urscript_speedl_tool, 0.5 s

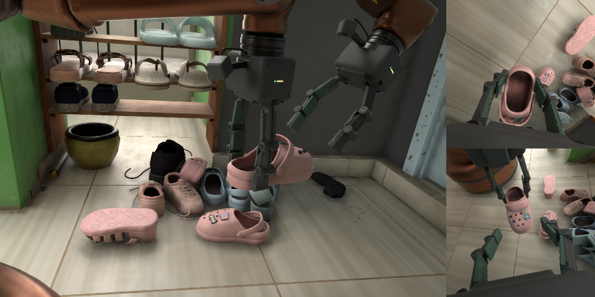R 182 174 559, -56 77 -31, -49 0 87, 95. L 60 225 490, 0 100 0, -48 0 88, 63. Camera 462, 3 37 93, 100 -9 0

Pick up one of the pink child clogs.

speedl(in_tool([0.001, 0.000, 0.111, 0.04, 0.00, 0.00]), a=5) # right
rq_move(79) # right
speedl(in_tool([0.000, 0.000, 0.000, 0.00, 0.00, 0.00]), a=5) # left
rq_move(167) # left
